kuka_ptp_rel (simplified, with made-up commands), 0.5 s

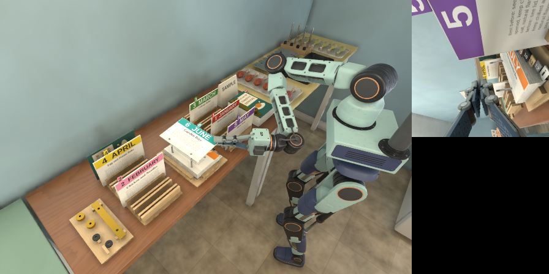R joints 30 99 46 137 142 99 17, 481 232 114, 94 34 1, 4 -7 -100, 3. Torso joints 431. Base. Camera 317 851 744, 24 -68 -69, -94 -35 2

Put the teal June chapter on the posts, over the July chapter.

PTP_REL {A1 -0.59, A2 5.01, A3 -0.41, A4 -2.78, A5 -1.88, A6 2.46, A7 1.61}
GRIP(0.0)
SET_torso({t1 -0.9})
